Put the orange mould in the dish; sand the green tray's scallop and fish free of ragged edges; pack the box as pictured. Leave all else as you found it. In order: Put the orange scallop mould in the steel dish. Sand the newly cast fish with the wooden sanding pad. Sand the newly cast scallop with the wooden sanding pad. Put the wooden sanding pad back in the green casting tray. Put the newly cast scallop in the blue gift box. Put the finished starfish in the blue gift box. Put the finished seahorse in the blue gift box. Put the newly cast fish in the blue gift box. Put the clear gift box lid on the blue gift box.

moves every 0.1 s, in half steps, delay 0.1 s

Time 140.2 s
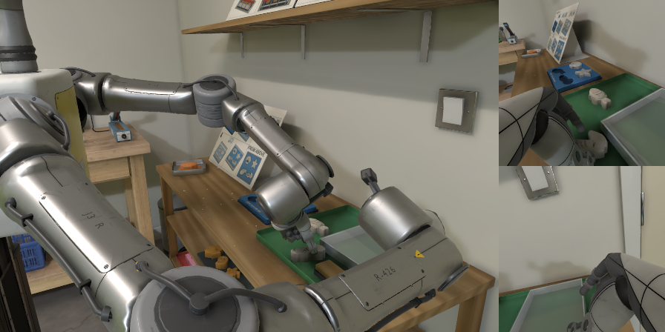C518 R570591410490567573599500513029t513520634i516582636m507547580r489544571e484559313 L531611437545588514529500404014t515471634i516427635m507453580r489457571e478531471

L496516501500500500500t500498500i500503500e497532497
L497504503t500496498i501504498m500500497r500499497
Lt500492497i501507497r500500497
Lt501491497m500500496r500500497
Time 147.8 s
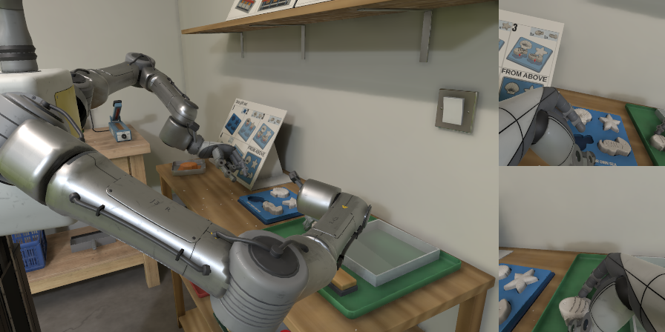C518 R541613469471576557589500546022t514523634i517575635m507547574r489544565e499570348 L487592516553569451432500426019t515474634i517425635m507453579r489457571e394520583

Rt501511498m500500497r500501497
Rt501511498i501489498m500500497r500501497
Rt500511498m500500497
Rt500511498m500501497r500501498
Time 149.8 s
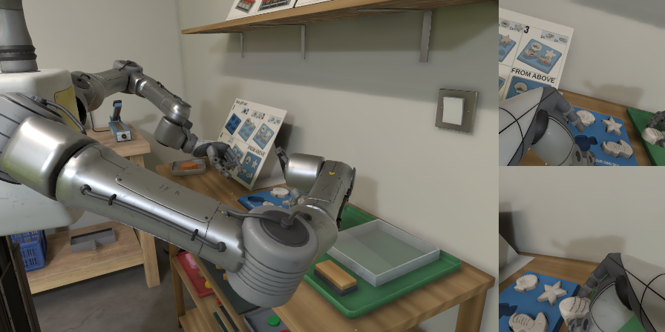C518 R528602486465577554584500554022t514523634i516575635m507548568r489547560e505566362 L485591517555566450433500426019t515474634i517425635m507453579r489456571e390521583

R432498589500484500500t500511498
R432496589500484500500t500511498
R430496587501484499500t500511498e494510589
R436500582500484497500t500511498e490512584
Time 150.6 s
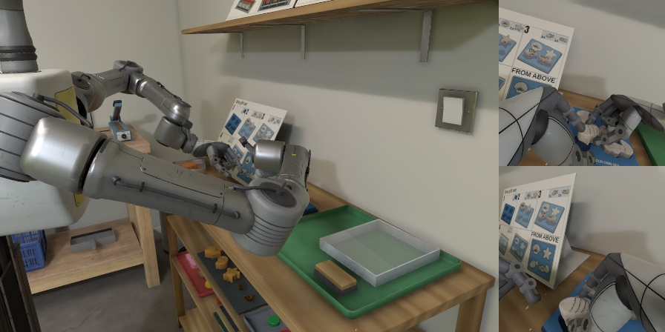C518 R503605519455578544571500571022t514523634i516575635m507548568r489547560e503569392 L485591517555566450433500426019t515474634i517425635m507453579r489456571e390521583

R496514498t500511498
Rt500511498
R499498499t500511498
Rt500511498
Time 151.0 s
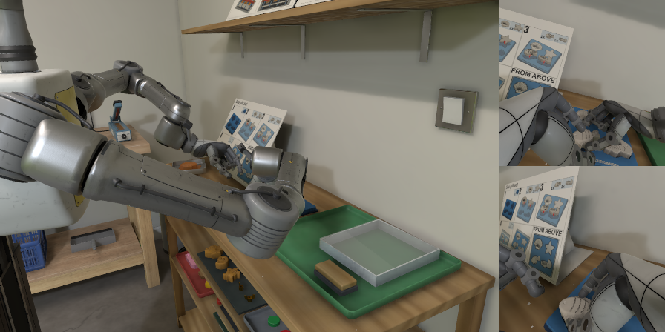C518 R503608520455577545571500571022t514523634i516575635m507548568r489547560e502571392 L485591517555566450433500426019t515474634i517425635m507453579r489456571e390521583

R499500499t500511498
R500506497500500497500t500511498
R500510497t500511498
R500508497t500511498
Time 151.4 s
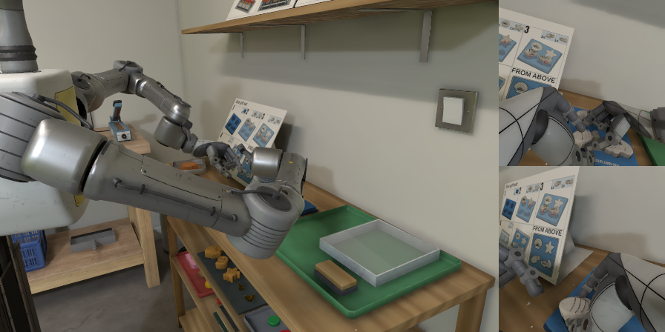C518 R503609520456578545571499571022t514523634i516575635m507548568r489547560e502571392 L485591517555566450433500426019t515474634i517425635m507453579r489456571e390521583

R500506497t500511498
R499506499t500511498
R499506499t500511498
R497506497t500511498
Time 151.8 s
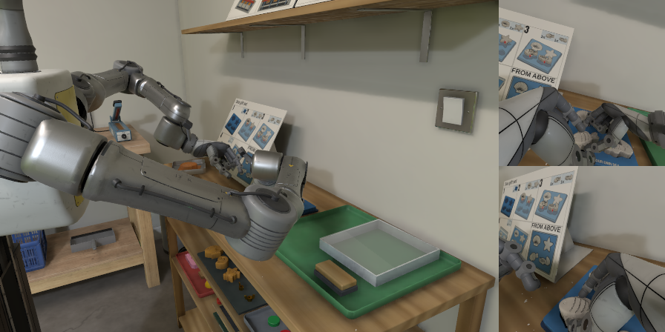C518 R503611520456578545571499571022t514523634i516575635m507548568r489547560e501572392 L485591517555566450433500426019t515474634i517425635m507453579r489456571e390521583

R497506497t500511498
Rt500511498
Rt500510498
Rt500510498
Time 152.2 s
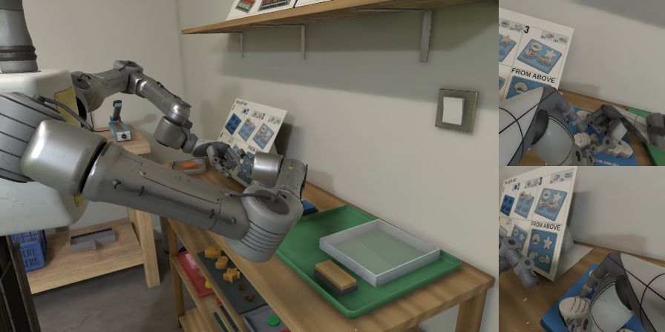C518 R503612520456578545571499571022t514523634i516575635m507548568r489547560e501572392 L485591517555566450433500426019t515474634i517425635m507453579r489456571e390521583

Rt499510498
Rt500505499i501494499
Rt500501500i500500501
Rt500499500i500501500
hold
Rt500498500i500500499
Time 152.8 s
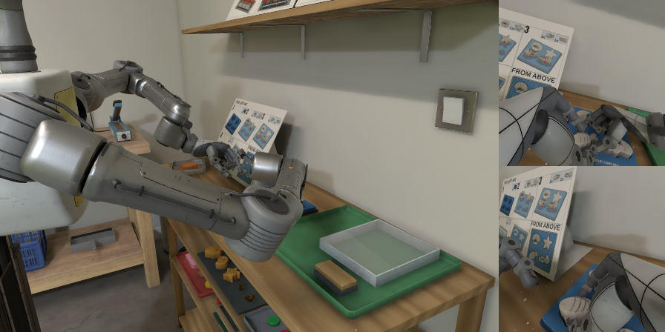C518 R503612520456578545571499571024t514523634i516577636m507548568r489547560e501572392 L485591517555566450433500426019t515474634i517425635m507453579r489456571e390521583

Ri500500499
Rt499494500i500505500m500500501
Rt498491500i500508500m500499506r500498505
Rt498490500i500506500m500498508
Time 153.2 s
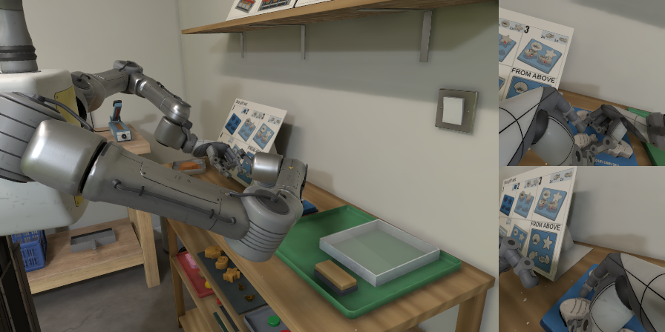C518 R503612520456578545571499571026t514522633i516579635m507548568r489547560e501572392 L485591517555566450433500426019t515474634i517425635m507453579r489456571e390521583

Rt498490501m500498508r500499506
Rt498491501m500500506r500499506
Rm500501504r500499505
Rm500501503r500498504
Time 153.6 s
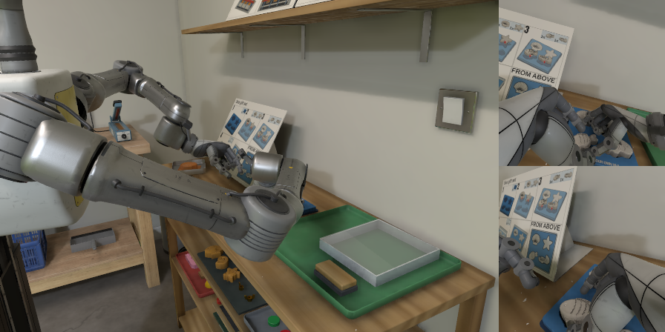C518 R503612520456578545571499571033t513516634i516584635m507546578r489545568e501572392 L485591517555566450433500426019t515474634i517425635m507453579r489456571e390521583

Rt499493500
hold
Rr500500501
R499488493
R501466489499502499500
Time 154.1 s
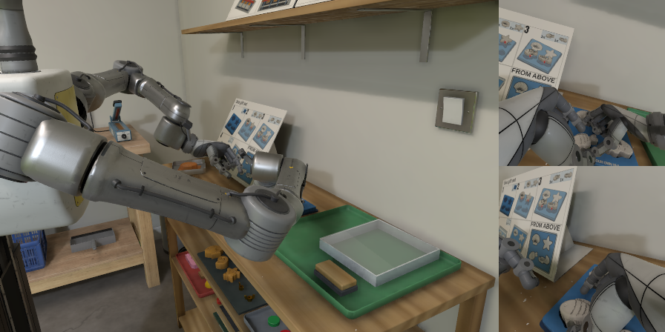C518 R503612520456578545571499571035t513514634i516584635m507547580r489543571e501572392 L485591517555566450433500426019t515474634i517425635m507453579r489456571e390521583

R510454475496508498500t499496500i500505500 L510498491503502500500t499503500i499497500
R521460452493516498500t499496500i500509500 L534500480506506503500t499507500i500493500e536528498
R534476427489524499500t499494500i500512500 L560506468510510505500t499510500i500490500
R542490409486530499500t499496500e515482436 L580510457512514508500t498511500i500489500
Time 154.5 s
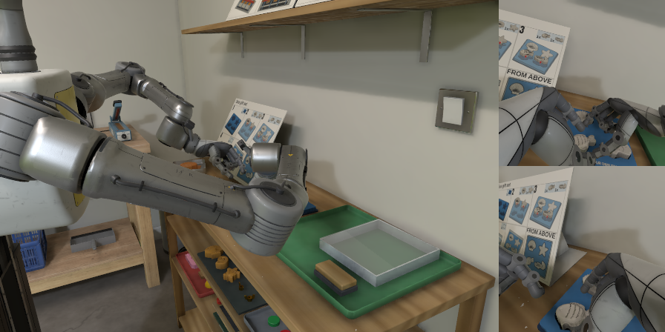C518 R507604513461580545577501564045t512507634i516590635m507547580r489543571e505565384 L490592515553569450431501428026t514478634i516420636m507453580r489456571e397526583

R546496399483534499500t500499500e510484434 L592508450515516508500t498511500i500489500
R546498396482536498500e508482437 L595508450515516508500t498511500i500489500
R546498399482536498500 L595508450515518508500i500492500
R545498400482536498500 L593508451514518506500
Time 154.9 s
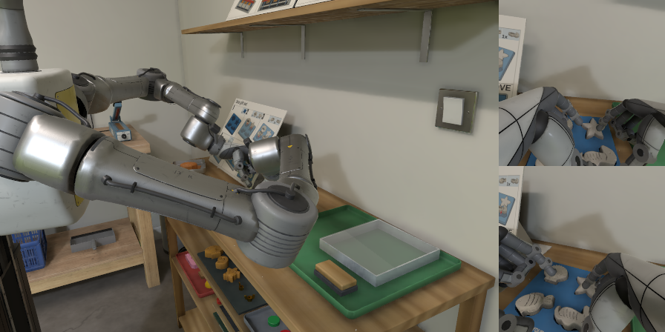C518 R517604492473585544590506543051t511505634i516596635m507547580r489543571e507562369 L509595505542577452422503437046t512491634i516406636m507453580r489456571e420529576

R545498400480536499500 L594508452514516506500
R546498399480536499500 L595510450515516508500
R548498400482534498500 L595510450515516508500
R546498399482534498500 L595510450515516508500
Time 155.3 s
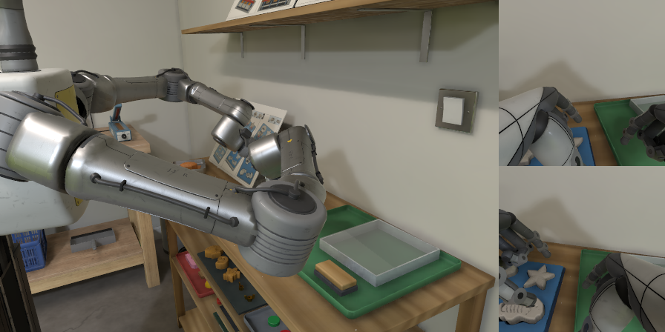C518 R528604471485591539598509516051t511505634i516596635m507547580r489543571e508556358 L530597495531584455415504448050t511494634i516404636m507453580r489456571e440528565

R546498399480536499500e498482462 L596508451515516508500e590486421
R548498400480536499500 L596508451515516508500e588486415
R548500400480536499500 L596510451514516506500
R546500402482536498500 L594510452514516506500
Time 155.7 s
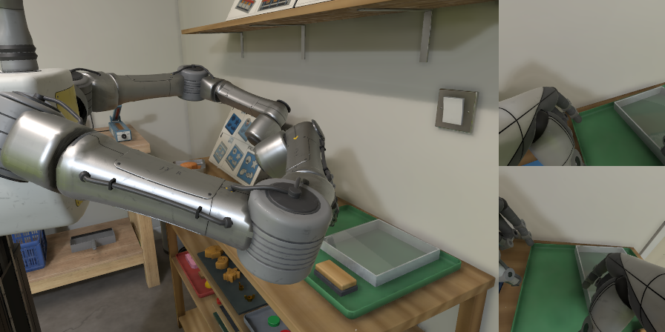C518 R539604450495595530599508490051t511505634i516596635m507547580r489543571e507552349 L550600484520590461409503460050t511494634i516404636m507453580r489456571e458526547

R547500403482536498500 L593510454514516506500
R549500402480536499500 L589510455514516506500
R547500403480536499500 L576508461512514505500
R544498409482534498500 L557506473508510503500
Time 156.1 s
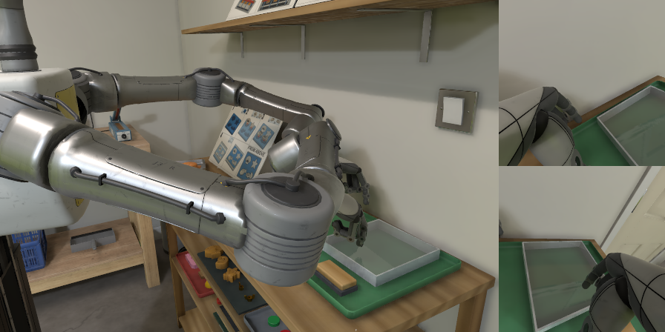C518 R550604428503598518593504463051t511505634i516596635m507547580r489543571e506547343 L570603474510594469404501472050t511494634i516404636m507453580r489456571e471530527

R538498423485530498500e498494489 L535504485506504500500
R526498445489522499500
R513500467492514500500
R505498488 L496498504499500499500
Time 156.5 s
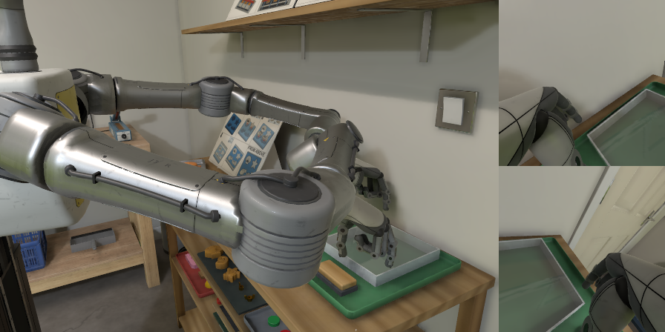C518 R557604413506599508584499446051t511505634i516596635m507547580r489543571e505546340 L576604471508596472403500475050t511494634i516404636m507453580r489456571e473533520

R499498499
hold
hold
hold
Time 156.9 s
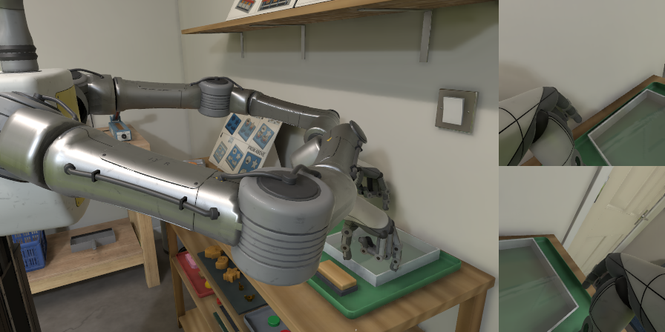C518 R558605412506600507583498445051t511505634i516596635m507547580r489543571e505546340 L576604471508596472403501475050t511494634i516404636m507453580r489456571e473534520

hold
R497498506 L493498504
hold
hold
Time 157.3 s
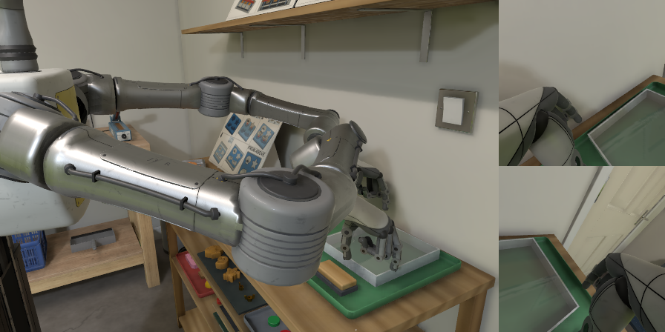C518 R558605413506600507583498445051t511505634i516596635m507547580r489543571e506546341 L576604471508596472403501475050t511494634i516404636m507453580r489456571e473533521

L496496501
hold
L496498498
R498508510497500503500 L497506484506500500500
R498520515493500504500 L494516470510500502500
R498526515493502504500 L494524473508500500500
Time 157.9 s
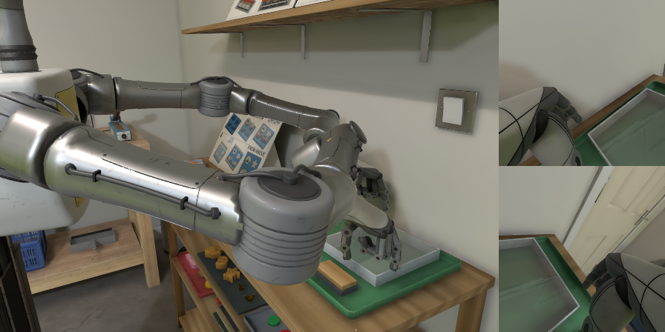C518 R558606414505600505583499445051t511505634i516596635m507547580r489543571e506547343 L576605469507596474403501476050t511494634i516404636m507453580r489456571e474533517

R498526513 L492528483
R498524510499500501500 L485518489
R498522507 L481508488
R497512503 L485508492
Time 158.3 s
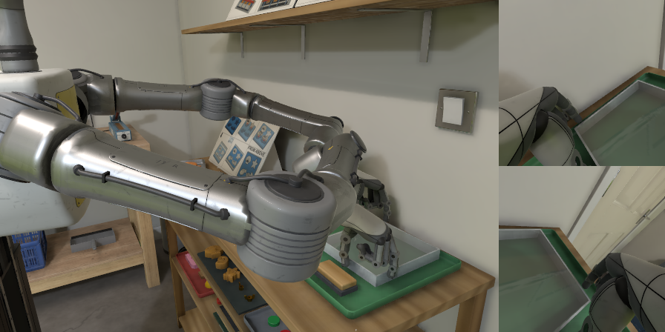C518 R558612416503600502583499444051t511505634i516596635m507547580r489543571e507549347 L574610465507597476403501475050t511494634i516403636m507453580r489456571e475534515

L492516497
R500498508 L494512497
R502498514 L495504494
R501498513 L495498494
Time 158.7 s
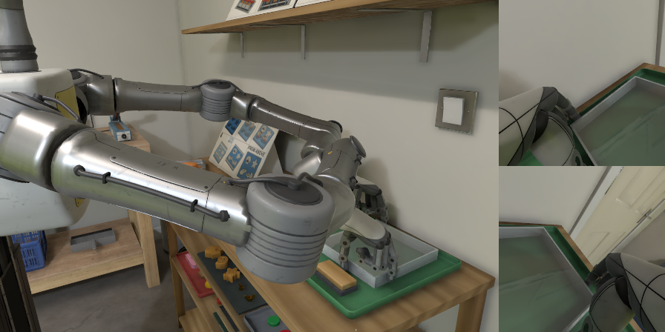C518 R558613417503600502583499444051t511505634i516597635m507547580r489543571e507550348 L573613464507597477403501475050t511494634i516403636m507453580r489456571e475535515

Lt500499500i500503500
Lt500495500i501508500m500500498r500500498
Ri502496501 Lt500490500i501513500m500500496r500500497
R497492503 L496494498t500490500r500500497
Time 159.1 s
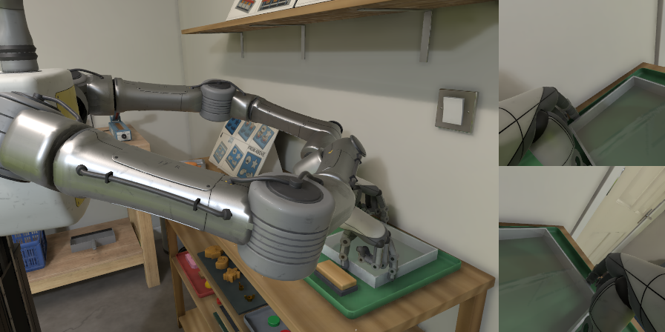C518 R559613417503600502583499444052t511505634i515599635m507547580r489543571e507550349 L573613464507597477403501476049t511493634i516404635m507453578r489456570e475535515

R497474503i502495501 L496474498t500491500m500500497r500500497
R497454506 L494454497t500495500i501508501m500500497r500500497
R495444510499496499500t500505500i501492501m500500499r500500499 L487444504499496499500t500497500i501505501m500500497r500500497
R492444515500490497500t500510500i501488501m500500496r500500497 L478446512499492499500t500498500i501504500m500500497r500499497
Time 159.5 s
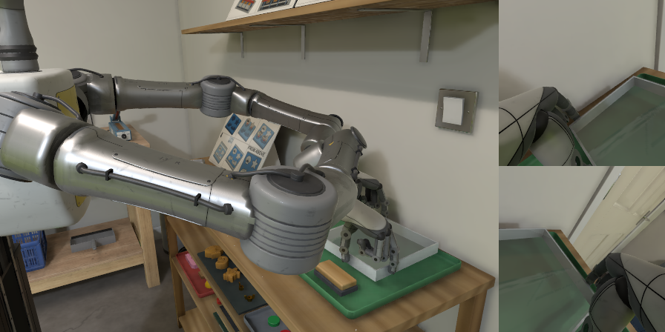C518 R558606418504600502583498445052t511505634i515599635m507547580r489543571e508546348 L572606464508597477403502475048t512492634i516405636m507452574r489456566e474530517

R490460528500482497500t500512500i501486501e504490507 L460460528500484500500t499499500i500504500m500500499
R487478542500474500500t500511500m500500497r500500497 L441478542499474501500t500495500i500508500
R485492549500470500500t500510500m500500497r500500497 L431490549499468501500t500495500i501507500m500500499r500499499
R485494552500468500500t500510500i502488500m500500497r500500497 L429496550500468500500t500497500i501506500
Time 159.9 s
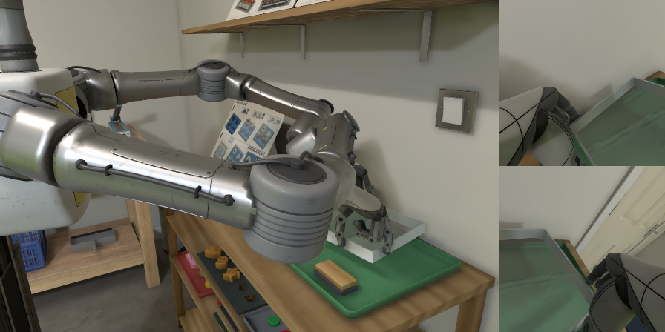C518 R556601424504600502591497459050t511507634i515597636m507547575r489543568e509544349 L563601473512597478409502459048t512492634i516404635m507452572r489455564e471520527

R483496553500466500500t500510500m500500497r500500497 L428498549500468500500t500499500i501504500m499500500r500500501
R483496556501466499500t500510500i502488500m500500497r500501497 L428496546499468501500m500500502
R484496557503468500500t500508500i501491500m500500497r500501497 L430498545500466503500t499500500i500503501m500500503r500501503
R486496559501468501500t500505500i501493500m500500497r500501497 L431498543500466503500m500500503
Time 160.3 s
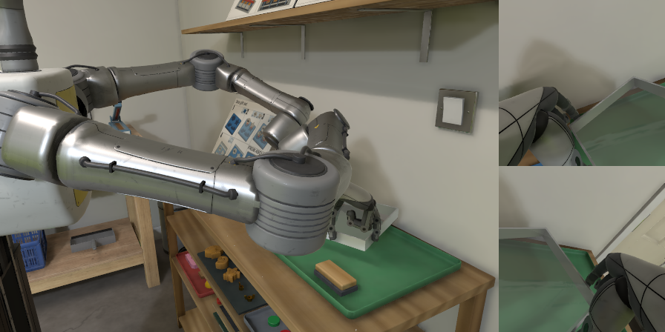C518 R554601435503600503598497482049t511507634i515597635m507547571r489544564e510544352 L548601484517597481421502439048t511493634i516404635m507453573r489455565e466514536

R484496560500468500500t500503500i501495500m500501498r500501498 L433498542500466503500t499501500i500502501m500500503r500501503
R483496561501468499500t500502500i501496501m500500501r500501500 L431498540501468501500t500499500i501504500
R484496563503466500500t500501500i501497501m500500503r500500502 L433498539501468501500t500494500i501509500
R484496563503466500500m500499504r500500504e504512531 L434498538499466501500t500490500i501513500m500500497r500499497
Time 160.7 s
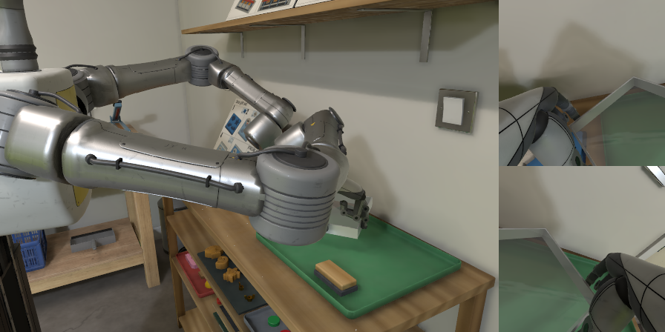C518 R551601447502600503600498506050t511507634i515598635m507547571r489545563e511543357 L535601493521597486437502423048t512492634i516404636m507453576r489456568e461511542

R484496566501468499500m500500504r500499504 L437498535499466501500t500491500r500500497
R482498567501468499500t500505500i501492500m500500502 L437498535501466501500t500494500i501509500m500500497r500500497
R481496568503468500500t500510500i501487500m500501499r500500499 L439496534501466501500t500497500i501507500m500500497r500499497
R481498568503468500500t500510500m500500497r500501497 L440498532500468500500t500498500i501505500r500499498
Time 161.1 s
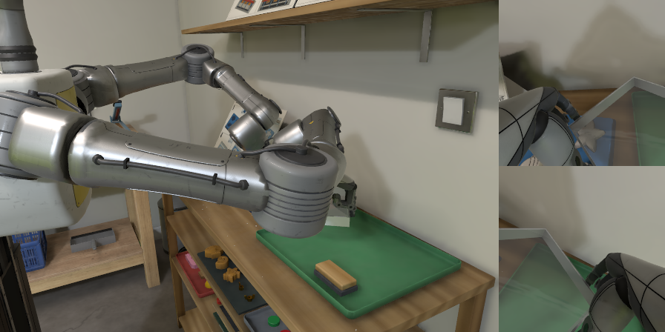C518 R549601460501600504596498529049t511507634i515597635m507547574r489544566e512544364 L522601501524597491457502410047t512492634i516405635m507453573r489456564e458511546

R479496573501466499500t500509500i501489500m500500497 L442498531499468501500t499499500i500504500m500500499r500499500
R478496574501468499500t500506500i502492500m500500497r500501497 L442498531500466503500i500504500m500500502r500500502
R478496574501468501500t500504500i502494501 L443498530501466501500t499500500i500503501m500500503r500501503
R478498574501468501500t500503500i502495501m500500501r500500501 L446498527500466500500m500500504r500501503
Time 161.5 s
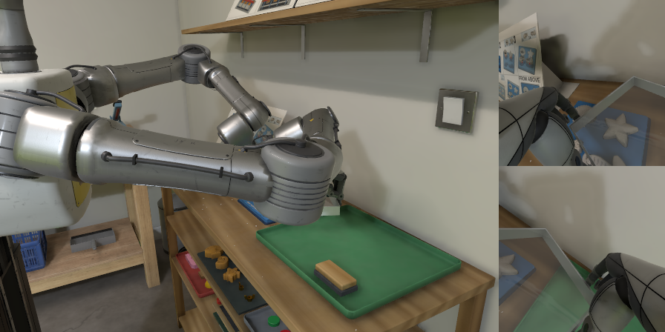C518 R545601475500600504586498550049t511507634i515597635m507548570r489546562e513544373 L509601509525597496479501402048t511493634i516404635m507453573r489455565e455511550

R476496575503468500500t500502500i501496501e496516555 L449498527500466500500t500501499r500501503
R475496577503468500500t500501500m500500504r500499503 L449498527500466500500t500498500i501506500m500500502
R472498576503466500500i501496500m500500504r500499503 L451498526500466500500t500494500i501510500m500501500r500499500
R473500575501468499500t500503500i501494500r500499503 L453500526500468500500t500490500i501513500m500500497r500499497
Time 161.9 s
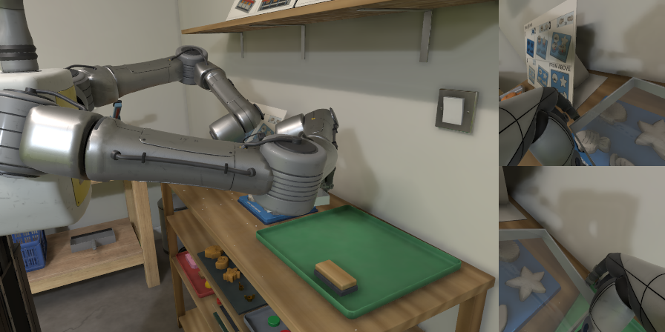C518 R541601491499600504572498569050t511506634i515598635m507547574r489545565e512546384 L499601515525597502503501400048t512492634i516404636m507453576r489456567e452512553

R475508565501474499500t500505500i501492500m500500501r500500501 L463508522501472501500t500494500i501509500
R479516548503480500500t500504500i501493500m500500499r500500499 L474518516501478501500t500496500i501507500m500500497r500499497
R486528526503488500500t500503500i501495500r500500499 L486528505500486500500t500498500i501505500m500500498
R491532511t500502500i501496501 L494530500t500499500i501504500m500500499
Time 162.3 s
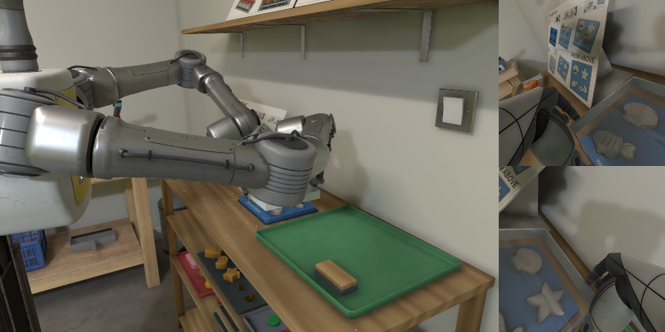C518 R538605501498600504561498579050t511507634i515598635m507547574r489544566e510549393 L492605519524597506518501402047t512492634i516405635m507453572r489454564e451516555

R493520504t500501500m500500501r500500501 L500520497i500503500m500500501r500501501
Ri501496501m500500502r500500502 Lt499500500m500500503r500501503
R493498498t500501500i501496500 Li500503500m500500504
Rm500500502r500499502 L501496499t500501500r500501503
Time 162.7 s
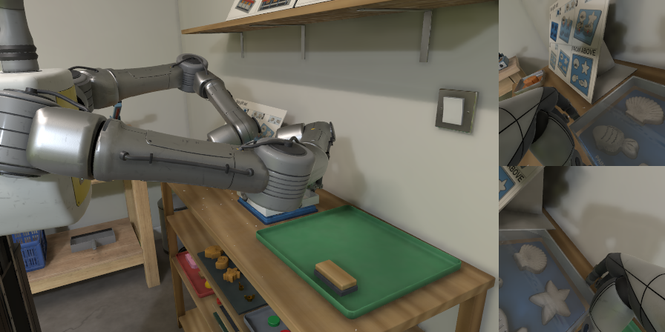C518 R538608502499600504561498579050t511506634i515598635m507547576r489544567e509550394 L492608519524597506518501402048t511493634i516404635m507453574r489455566e451518555

Li501502500m500500503
R496504498501500501500 L503502497500500500500r500501502
R494510497503500503500t500501500 L503506497501500501500
R494512497 L502508496t500501500m500500501
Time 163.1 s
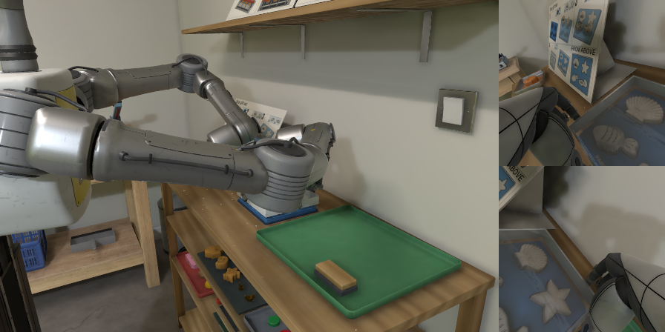C518 R538609502498600505561498579050t511506634i515598635m507547577r489543568e509551393 L492609519523597506518502402049t511493634i516404635m507453577r489457568e452519555

R496510498i501497500m500500501r500500501 L502506496r500500501
R494508500 L502506496m500500501
R494506500i501497501 L501508499
R494506500 L501508499
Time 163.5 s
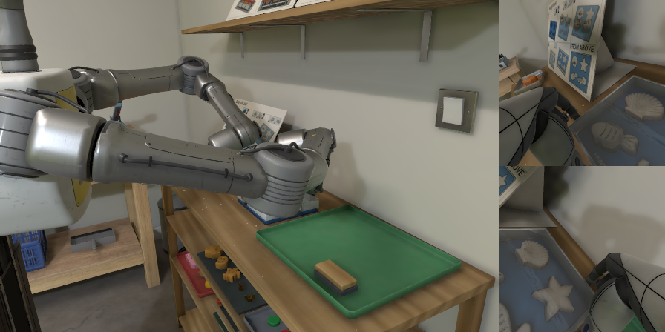C518 R538612501498600505561497579051t511506634i515598635m507547578r489543569e509553393 L492611519523597506518502402049t511493634i516404635m507453578r489457569e452520554

R494508500 L501508499
R493508498 L502508496
R493508498i501496500 L502506496
Rt500503500i501494500m500500499r500500499 L501502499
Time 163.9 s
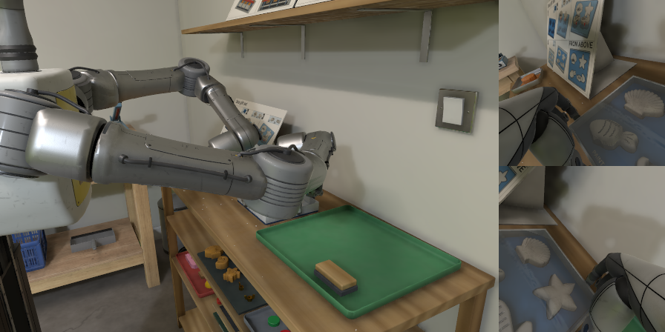C518 R538614501498600505561497579051t511506634i515598635m507547578r489543569e509554393 L492613519523597506518502402049t511493634i516403635m507453578r489457569e453522554

Rt500504500m500500498r500501498
Rt500503501
Ri501496501
Rt500501500 Lr500500501
Rt500499500i501498501m500500501r500500501 Lt500502500i500500501m500500501
Rt499495500i501502501m500500503r500499503 Lt499505500i500496501r500500501
Rt499493500i501505500m500500504r500499504 Lt499508500i500494500m500500502r500500501
